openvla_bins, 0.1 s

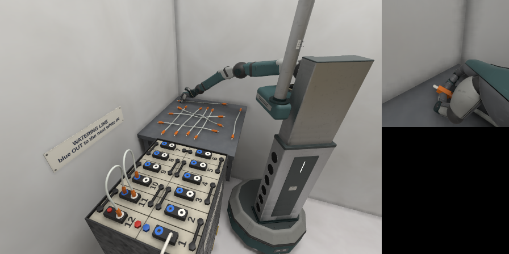R -98 -208 1512, -65 70 30, -19 -53 83, 3, tips 19 33 106, 19 56 107, 6 45 70. Base. Camera 1479, -1 -84 -54

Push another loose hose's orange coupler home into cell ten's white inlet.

128 126 127 128 128 128 0 128 128 128 128 127 127 128 128 127 128 128 128
